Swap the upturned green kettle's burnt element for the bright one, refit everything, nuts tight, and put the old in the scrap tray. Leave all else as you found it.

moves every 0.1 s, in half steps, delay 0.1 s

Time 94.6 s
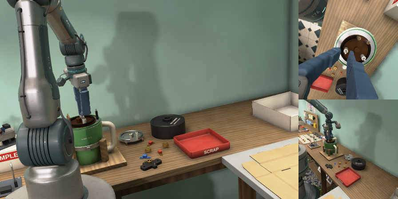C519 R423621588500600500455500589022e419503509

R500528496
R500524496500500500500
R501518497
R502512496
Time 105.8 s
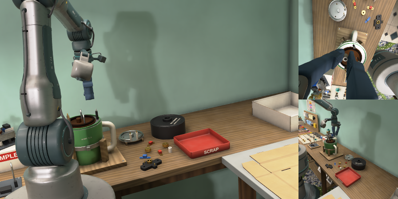C519 R431610602499600500526500403012e421505517

R614568523502484499500
R605584521501484497500
R593598520501484497500
R581608515501484497500
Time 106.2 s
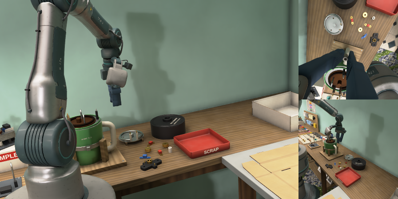C519 R455623607499600500536500407012e431511529

R567616512502484496500
R553622509503486498500
R535620506502488499500
R521608503502490499500
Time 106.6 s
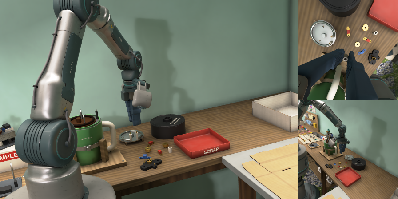C519 R470647611499600500547500412012e442521544

R510584501501494497500
R502560499501496497500
R497538499
R496526498
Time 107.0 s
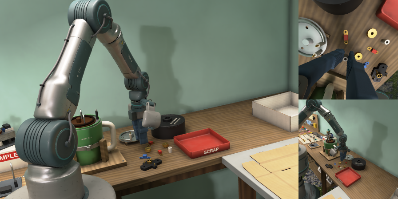C519 R473666612500600500551500414012e447531553

R499516498
R499512498
R499506498
R497504499
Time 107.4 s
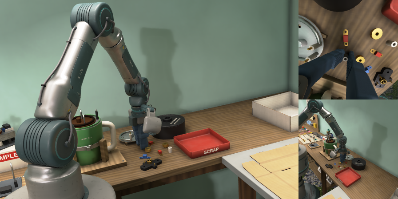C519 R473671612500600500551500414012e448533556

hold
hold
R499498498
hold
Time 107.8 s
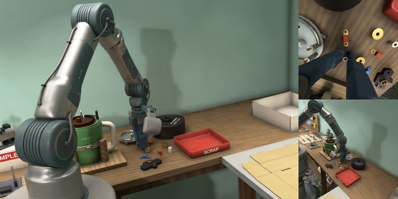C519 R473671612500600500551500414012e449534556

hold
hold
R499498498500500500510
R498500497
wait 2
